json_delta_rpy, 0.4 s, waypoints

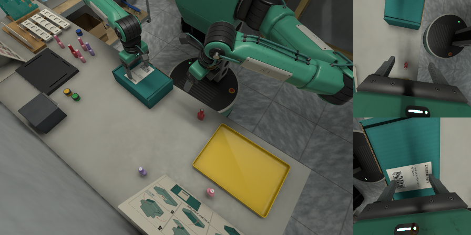R 522 -31 88, 3 0 -100, 100 -1 3, 85. L 468 240 200, 0 -26 -97, -100 1 0, 88. Base. Camera 832 481 752, -33 -31 -89, -67 74 -1

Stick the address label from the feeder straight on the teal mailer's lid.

{"right": {"position": {"x": 0.3, "y": -50.1, "z": 72.9}, "rotation": {"roll": 0.0, "pitch": -1.4, "yaw": 0.0}}, "left": {"position": {"x": -1.1, "y": 0.9, "z": 0.7}, "rotation": {"roll": -0.5, "pitch": 0.0, "yaw": 0.0}}, "base": {"forward": 0.0, "left": -0.1, "turn_left": 0.0}}
